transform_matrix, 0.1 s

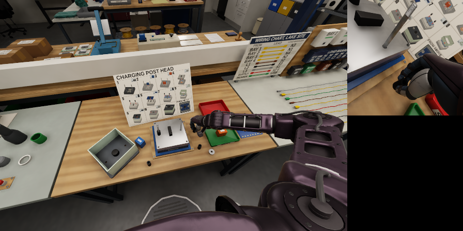R 464 -213 53, -1 0 -100, 94 34 0, 9, tips 13 27 104, 20 48 106, 6 49 106, -8 35 48, -18 34 44. Base. Head -13 52. Camera 124 -20 642, 61 -13 -78, -22 -98 0
matrix: -0.337 0.941 -0.005 0.464 0.941 0.337 0.002 -0.213 0.003 -0.004 -1.000 0.053; gripper: 0.009; thumb: 0.013 0.027 0.104; index: 0.020 0.048 0.106; middle: 0.006 0.049 0.106; ring: -0.008 0.035 0.048; little: -0.018 0.034 0.044
base: 0.000 0.000 0.000
head: -0.221 0.899

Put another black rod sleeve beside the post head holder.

matrix: -0.336 0.942 -0.002 0.464 0.942 0.336 0.000 -0.214 0.001 -0.002 -1.000 0.028; gripper: 0.000; thumb: 0.014 0.041 0.099; index: 0.018 0.040 0.103; middle: 0.005 0.040 0.102
